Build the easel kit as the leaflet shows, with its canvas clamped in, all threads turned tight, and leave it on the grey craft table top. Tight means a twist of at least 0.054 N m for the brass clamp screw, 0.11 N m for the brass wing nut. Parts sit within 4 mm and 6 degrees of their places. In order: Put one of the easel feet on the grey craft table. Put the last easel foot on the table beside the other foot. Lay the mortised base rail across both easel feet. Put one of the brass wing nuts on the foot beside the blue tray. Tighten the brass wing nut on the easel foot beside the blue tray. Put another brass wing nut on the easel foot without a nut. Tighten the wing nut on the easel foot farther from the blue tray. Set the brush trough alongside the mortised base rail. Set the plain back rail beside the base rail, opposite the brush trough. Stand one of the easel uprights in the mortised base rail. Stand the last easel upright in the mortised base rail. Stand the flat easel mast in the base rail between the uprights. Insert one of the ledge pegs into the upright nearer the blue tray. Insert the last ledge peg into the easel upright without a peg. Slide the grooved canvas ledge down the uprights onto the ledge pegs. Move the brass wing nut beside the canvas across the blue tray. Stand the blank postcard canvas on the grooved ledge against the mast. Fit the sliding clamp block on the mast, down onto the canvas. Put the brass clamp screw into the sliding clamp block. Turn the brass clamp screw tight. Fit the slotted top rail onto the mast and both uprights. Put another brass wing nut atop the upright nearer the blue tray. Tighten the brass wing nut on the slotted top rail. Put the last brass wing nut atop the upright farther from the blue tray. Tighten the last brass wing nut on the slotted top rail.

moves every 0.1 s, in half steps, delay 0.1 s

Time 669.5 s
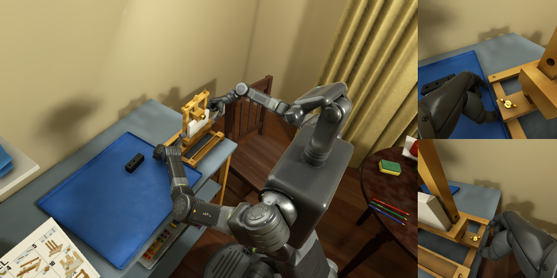C546 R519761546470585456418500558028t515517625i515577626m506544574r490540566l479539560e613717503 L466779490524590535583500444040t515491624i515416625m506456574r490460566l479460559e495725383

L497492489
L494492486
Le491494495
hold
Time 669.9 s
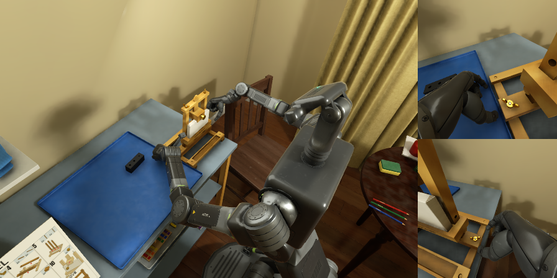C546 R519761546470585456418500558028t515517625i515577626m506544574r490540566l479539560e613717503 L465778489524590535583500444040t515491624i516415625m506456574r490460566l479460559e494726382

hold
hold
R513484495503488500500 L497484492
R527466495503476500500 L495466482501502501500
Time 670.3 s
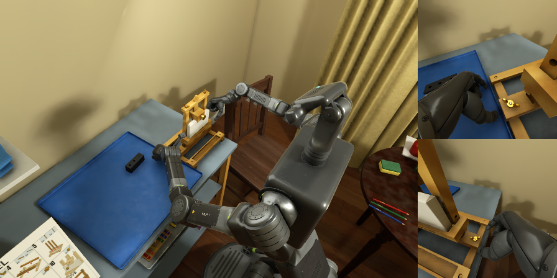C546 R519761546470585456418500557028t515517625i515577626m506544574r490540566l479539560e613716503 L465778489524590535583500444040t515491624i516415625m506456574r490460566l479460559e494725381

R549438494503458500500 L499444463509510502500
R568418492503442500500 L511436447516518504500
R577406490504432498500 L533442429526532505500
R576408489504430498500 L558452417536544506500
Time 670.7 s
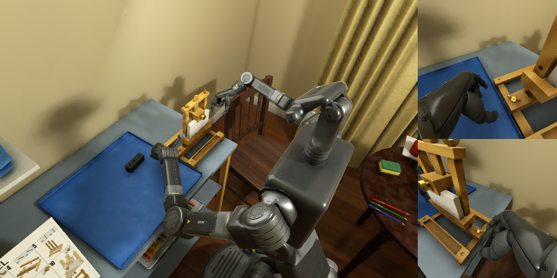C546 R530748545485586451404499529028t515517625i515577626m506544574r490540566l479539560e614711506 L466767482525588540578506437040t515491624i516415625m506456574r490460566l479460559e489726371

R562428489501444499500 L569462414541552505500e469506365
R544450491500462500500 L571466421541552505500e464482382
R523474496500480500500 L556474437533540506500e467468415
L537480458523526502500e474468449
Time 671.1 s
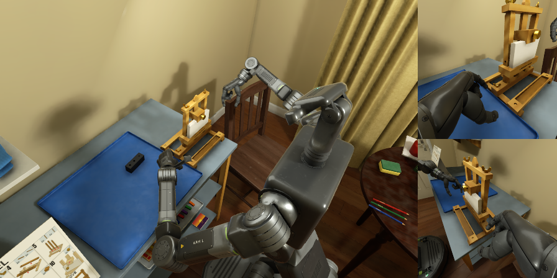C546 R542736544502587450400499495028t515517625i515577626m506544574r490540566l479539560e611703510 L480760466536578551552528420040t515491624i516415625m506456574r490460566l479460559e483728346

L519490479513514501500e484478477
hold
hold
hold
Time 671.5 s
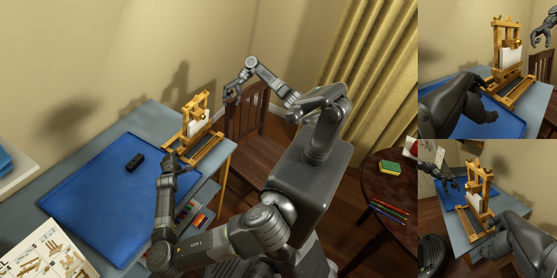C546 R542736544503587450400499493028t515517625i515577626m506544574r490540566l479539560e609702510 L483758463540574554545535418040t515491624i516415625m506456574r490460566l479460559e480724339

R501496496
R494494495497504500500t500505500i500495500
R484488494490512502500t500509499i500490498l500500499 L500498497
R468478490479524505500t500502500i500497500l501500500
R448468485468536508500t500505499i500494499
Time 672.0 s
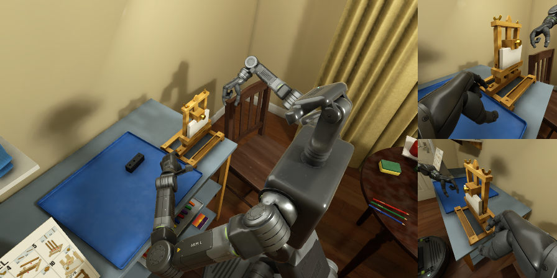C546 R541735544502586449400499495024t515520625i515574626m506544574r490540566l479539560e609702510 L483758463540574554545535418040t515491624i516415625m506456574r490460566l479460559e479724339

R433460481458546513500t499499500i499501500
R426454480454552515500
R427454479454554515500
R428456477454552515500i500501500e526534483
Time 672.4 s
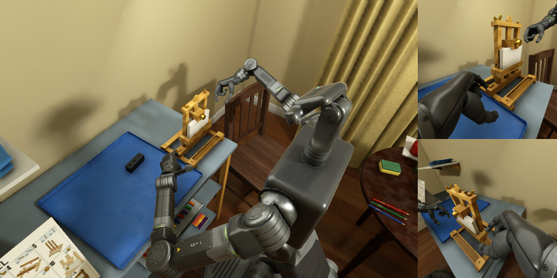C546 R528727540477568430404495527019t515523624i515570625m506544574r490540566l479539560e610707509 L483758463540574554545535418040t515491624i516415625m506456574r490460566l479460559e479724339

R440464480461544513500
R457472485471532508500
R474482490482520505500
hold
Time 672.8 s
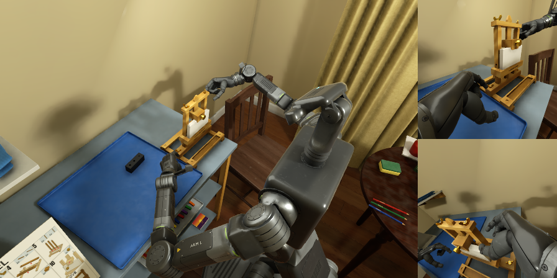C546 R514719537450545426417499556020t515523624i515571625m506544574r490540566l479539560e614713506 L483758463540574554545535418040t515491624i516415625m506456574r490460566l479460559e479724339

hold
hold
R491506483503500500500
R480514468
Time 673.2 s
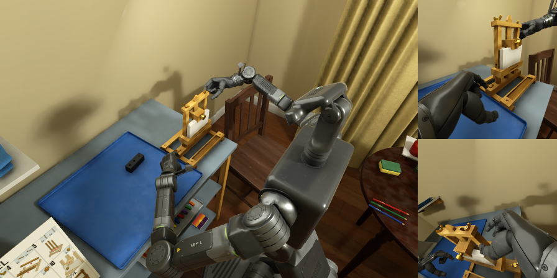C546 R513718536447542427419500559020t515523624i515571625m506544574r490540566l479539560e614713505 L483758463540574554545535418040t515491624i516415625m506456574r490460566l479460559e479724339

R477518463
R482514470
R489506482
hold
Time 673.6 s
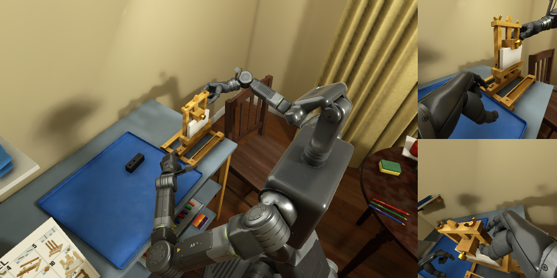C546 R508722530447543427419500559020t515523624i515571625m506544574r490540566l479539560e614716504 L483758463540574554545535418040t515491624i516415625m506456574r490460566l479460559e479724339

hold
Rt500502500i500498500
Rt500504500i500496500
hold
Rt500504500i500496500
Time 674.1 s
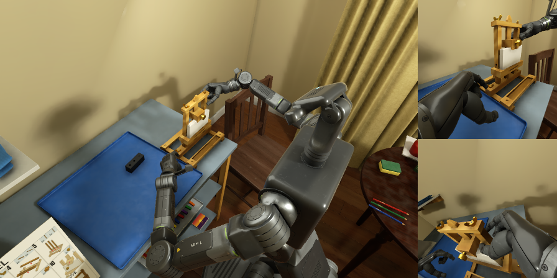C546 R508722530447543427419500559017t515525624i515569625m506544574r490540566l479539560e614716504 L483758463540574554545535418040t515491624i516415625m506456574r490460566l479460559e479724339

Rt500503500i500496500
Rt500503500i500496500
Rt500503500i500496500
Rt500503500i500496500
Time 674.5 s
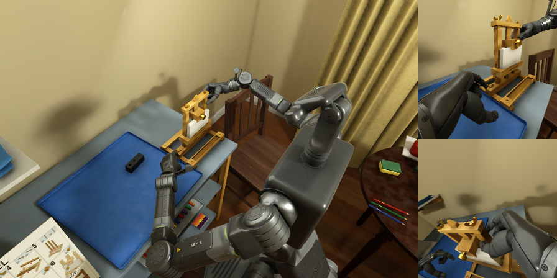C546 R508722530447543427419500559011t515529624i516565625m506544574r490540566l479539560e614716504 L483758463540574554545535418040t515491624i516415625m506456574r490460566l479460559e479724339

Rt500503500i500496500
Rt500499500i500499500
Rt501510497i501490497m500500499r500500499l500500499
Rt502520493i503480492m500500497r500500497l500500497
Rt503527489i505474488
R500500497i505475489m500500497r500500497l501500497
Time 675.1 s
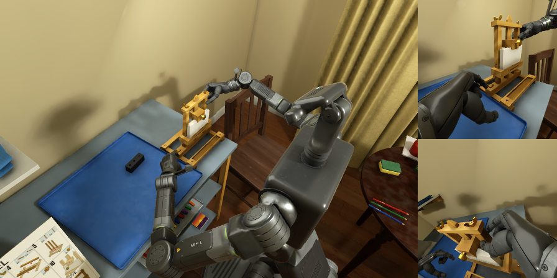C546 R508722530447543427419500559006t515531624i515561625m506544573r490540565l479539558e614716504 L483758463540574554545535418040t515491624i516415625m506456574r490460566l479460559e479724339

Rt503527490m500500497r500500497l501501497
R503500497t503526490i505475489m500500497
Rm500500497r500500497l500500498
Rm500500497l500500498
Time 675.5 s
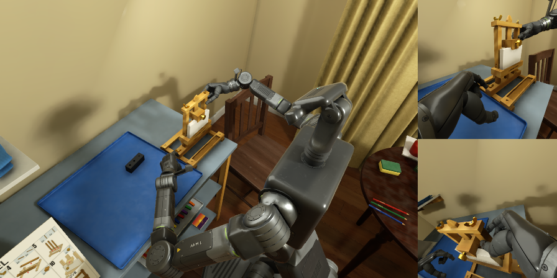C546 R508722530447543427419499559006t515532624i516561625m506544569r490540561l479540554e614717503 L483758463540574554545535418040t515491624i516415625m506456574r490460566l479460559e479724339

R500500497m500500497r500501497l500500498
hold
R499500499m500500497l500501499
R494500500
R493500502m500501498r499501499l500501499
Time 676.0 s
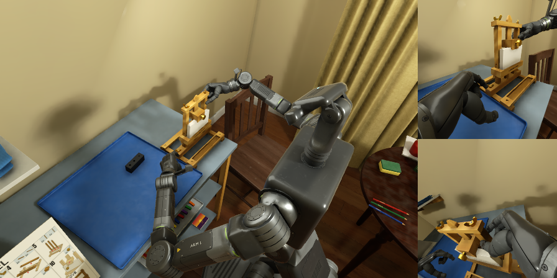C546 R508722530446543427419499559006t515532624i516561625m506544564r490541557l479540552e614717503 L483758463540574554545535418040t515491624i516415625m506456574r490460566l479460559e479724339

R496500499
hold
Rt502526489r500502499l500501499
hold
Rt501520493i503481493r500501500
Rt500507498i501493498r500499500
R500498497t500499500i500501500l500499501
Rt500499500r500499500
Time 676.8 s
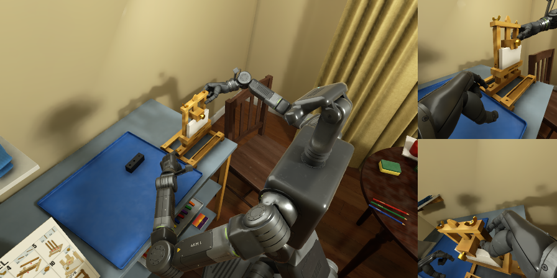C546 R507722531447543427419500559007t516531624i515561625m506545563r490542556l478542551e613717504 L483758463540574554545535418040t515491624i516415625m506456574r490460566l479460559e479724339

Rt500498500i500502500
Rt500498500i500502500
Rt500495500i500506500m500500502r500499502l501500501
Rt500489500i500510500m500501504l501499504
Rt499490500m500500505r500499505l501499503
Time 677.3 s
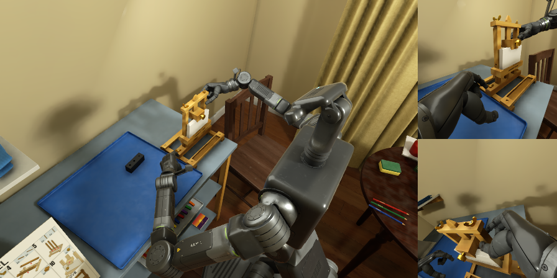C546 R507723531447543427419500559013t516527624i515565625m506545563r490541557l478541552e613717504 L483758463540574554545535418040t515491624i516415625m506456574r490460566l479460559e479724339

Rt499495500m500500506l501499505
Ri500502500m500499505
Rm500499505r500500502l500499504
Rm500499504r500500502l500500502
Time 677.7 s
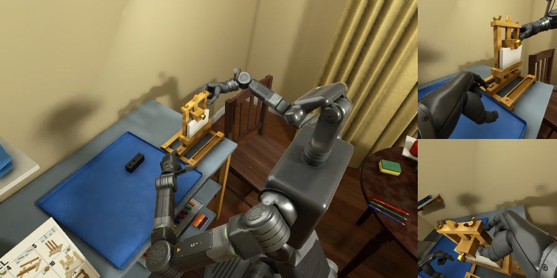C546 R507722531447543427419500559026t515519624i515574625m506545570r490540562l479539557e613717504 L483758463540574554545535418040t515491624i516415625m506456574r490460566l479460559e479724339

R501496499r500500502l500500502
R504492501r500500502
R513484515r500500502
R525476532r500500502
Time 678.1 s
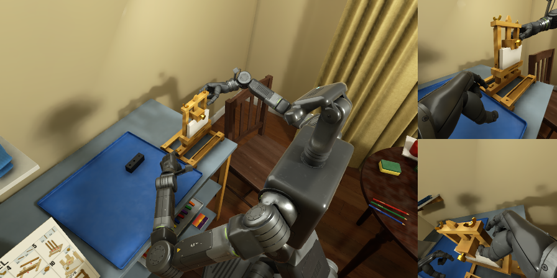C546 R507722531447543427419500559025t515519624i515574625m506544574r490540564l478539560e613716504 L483758463540574554545535418040t515491624i516415625m506456574r490460566l479460559e479724339

R539466549
R546462559
R540464551
R528474534
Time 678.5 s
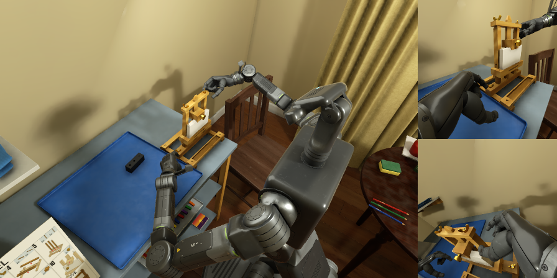C546 R514717540447543427419500559025t515519624i515574625m506544574r490540566l479539560e613712506 L483758463540574554545535418040t515491624i516415625m506456574r490460566l479460559e479724339

R513486512
hold
hold
hold
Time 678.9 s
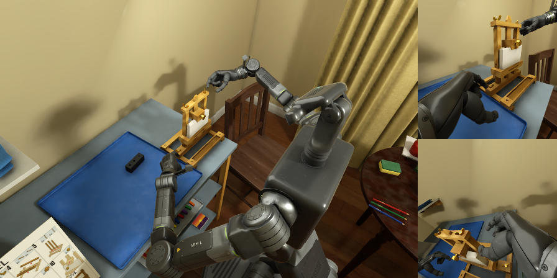C546 R518714545447543427419500559025t515519624i515574625m506544574r490540566l479539560e612709507 L483758463540574554545535418040t515491624i516415625m506456574r490460566l479460559e479724339

R501498499
R517498499t500494500i499507500 L496482475
R547496500t500490500i499510500 L490454434
R572496499i500509500 L488448421
R582494497t500495500e571488494 L495466449
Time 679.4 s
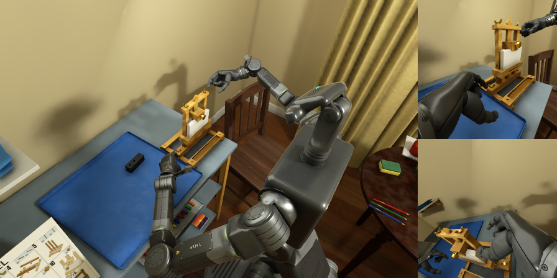C546 R521714546447543427419500559033t515514624i515580625m506544574r490540566l479539560e615709507 L482754458540574554545535418040t515491624i516415625m506456574r490460566l479460559e479722334

R564496499e554488495
R533498503e527494495
hold
hold
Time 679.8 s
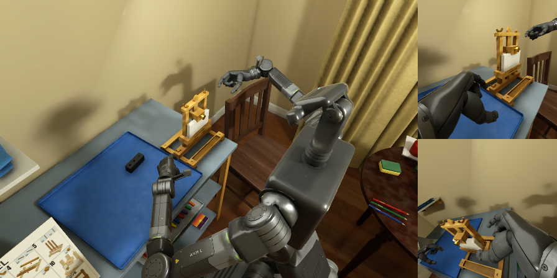C546 R534713546446543427419499559040t515509624i515584625m506544574r490540566l479539560e626708506 L482750451540574554545535418040t515491624i516415625m506456574r490460566l479460559e478719328

hold
R500496494
hold
R503498497
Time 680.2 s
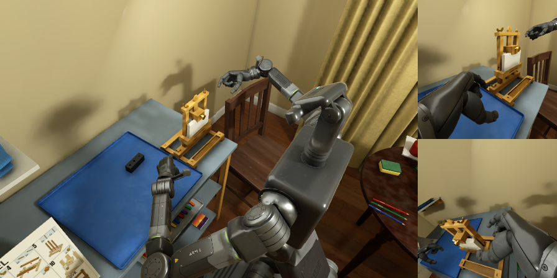C546 R534713546447543427419500559040t515509624i515584625m506544574r490540566l479539560e626708506 L481750452540574554545535418040t515491624i516415625m506456574r490460566l479460559e478719328

R503498497
hold
hold
hold
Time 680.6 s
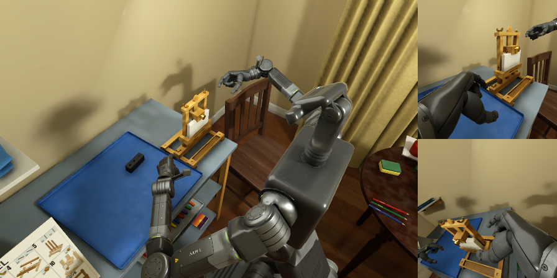C546 R534714546447543427419500559040t515509624i515584625m506544574r490540566l479539560e626708506 L481750452540574554545535418040t515491624i516415625m506456574r490460566l479460559e478719328

hold
hold
hold
hold
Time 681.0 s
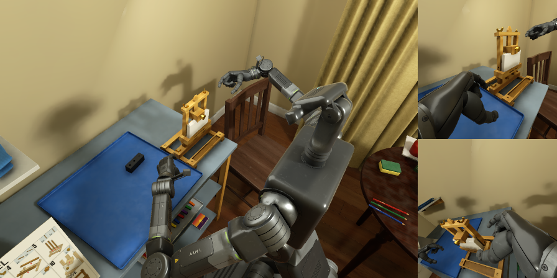C546 R534714546447543427419500559040t515509624i515584625m506544574r490540566l479539560e626708506 L481750452540574554545535418040t515491624i516415625m506456574r490460566l479460559e478719328

hold
hold
hold
hold
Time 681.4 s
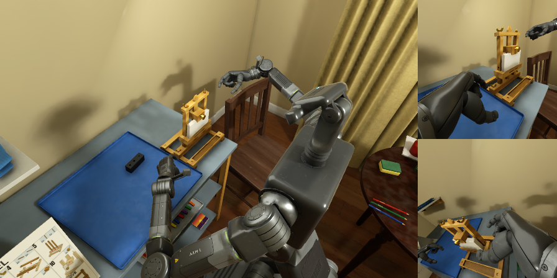C546 R534714546447543427419500559040t515509624i515584625m506544574r490540566l479539560e626708506 L481750452540574554545535418040t515491624i516415625m506456574r490460566l479460559e478719328

done
